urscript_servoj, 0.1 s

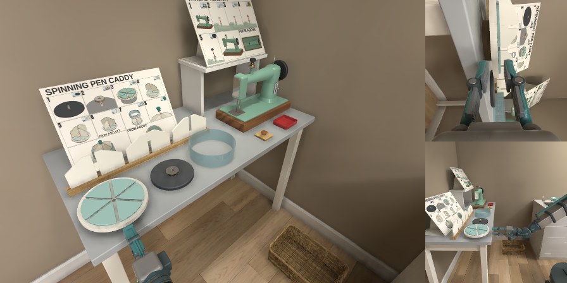R joints -7 55 76 76 -157 -37 72, 773 41 28, 99 -10 0, 0 0 100, 24. Torso joints 649. Base. Camera 402 121 541, 60 -57 -56, -68 -73 2
servoj([-0.1297, 0.9610, 0.076, 0.076, -2.7481, -0.6456, 1.2545])
rq_move(192)
set_torso([0.649])
set_base([0.000, 0.000, 0.0000])

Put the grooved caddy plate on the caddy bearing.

servoj([-0.1219, 0.9786, 0.083, 0.083, -2.7515, -0.6269, 1.2528])
